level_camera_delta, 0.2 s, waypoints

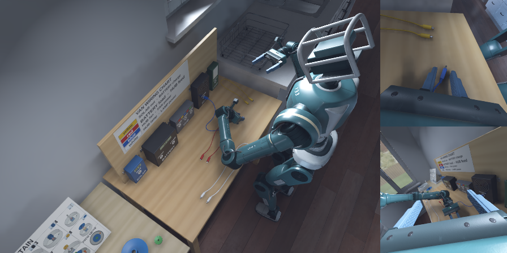R 308 978 1068, -86 16 -49, -45 23 87, 110. L 212 1283 970, 58 72 38, 55 0 -83, 32. Base. Camera 1314, -6 81 58, 100 7 0

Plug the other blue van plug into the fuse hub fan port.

R500500500 L502509501500500500500 B500500500
